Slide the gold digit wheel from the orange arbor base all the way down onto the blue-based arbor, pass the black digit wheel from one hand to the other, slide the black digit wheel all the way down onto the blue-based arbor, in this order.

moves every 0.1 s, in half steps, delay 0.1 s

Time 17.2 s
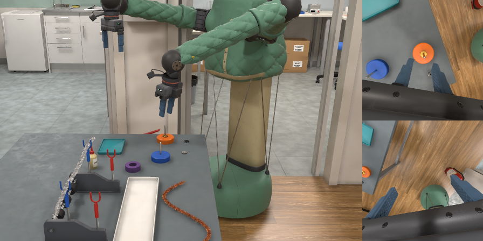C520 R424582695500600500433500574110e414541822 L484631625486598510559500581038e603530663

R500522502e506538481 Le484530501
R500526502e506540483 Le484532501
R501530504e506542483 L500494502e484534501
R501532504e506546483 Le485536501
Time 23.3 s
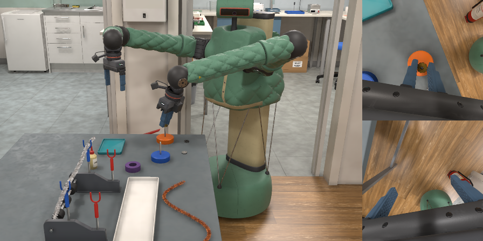C520 R424625695500600500433500574110e414584821 L482640627473594519559500581021e614564665

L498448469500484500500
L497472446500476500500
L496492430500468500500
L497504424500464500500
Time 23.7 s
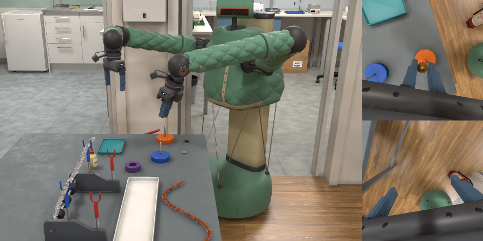C520 R424625695500600500433500574110e414584821 L482632619471594516547500588021e611563666

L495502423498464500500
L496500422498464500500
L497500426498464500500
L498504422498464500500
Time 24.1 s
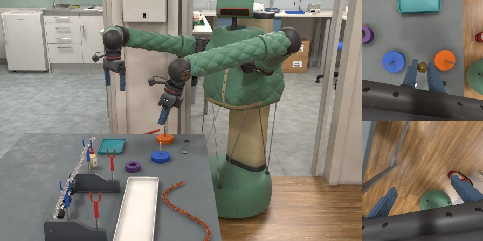C520 R424625695500600500433500574110e414584821 L481633602468595508523499597021e605564666

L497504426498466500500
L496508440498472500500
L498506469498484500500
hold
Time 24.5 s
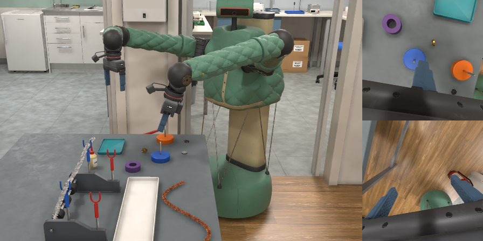C520 R424625695500600500433500574110e414584821 L480636587468595501501499600000e599566665

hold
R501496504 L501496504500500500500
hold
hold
